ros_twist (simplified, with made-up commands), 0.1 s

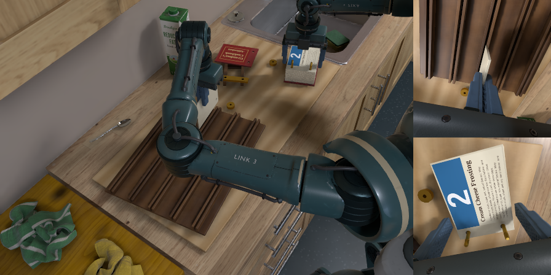R 593 -63 76, 1 -1 -100, -67 -74 0, 97. L 533 299 139, 1 0 -100, 80 61 1, 2. Base. Camera -187 559 878, 61 -22 -76, -43 -90 -8

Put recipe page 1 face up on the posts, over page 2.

right_twist: {linear: {x: 0.000, y: 0.000, z: 0.000}, angular: {x: 0.00, y: 0.00, z: 0.00}}
right_gripper: {position: 0.101}
left_twist: {linear: {x: 0.000, y: 0.000, z: 0.032}, angular: {x: 0.00, y: 0.00, z: 0.00}}
left_gripper: {position: 0.000}
cmd_vel: {linear: {x: 0.000, y: 0.000}, angular: {z: 0.00}}
